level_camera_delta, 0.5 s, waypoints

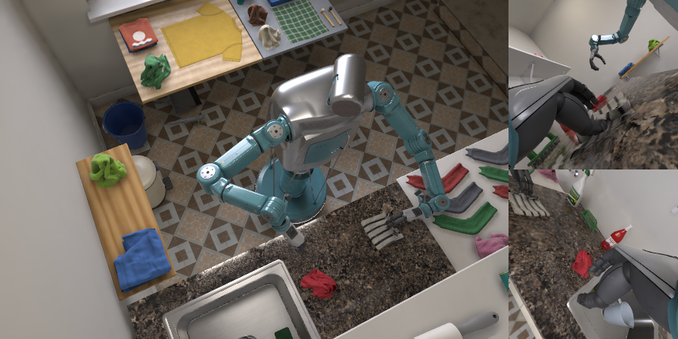R 186 1436 333, 0 100 0, 72 0 -69, 51, tips 15 14 124, 21 80 126, 4 80 125. L 635 1595 449, -66 69 -29, 63 72 29, 37, tips 15 -20 125, 21 -73 125, 4 -73 126. Base. Camera 2539, 3 92 40, 100 -3 0

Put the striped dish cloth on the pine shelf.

R500500500500500500501t500500500i500500500m500500500 L534490516504500489499t500499500i500500500m500501500 B500500500
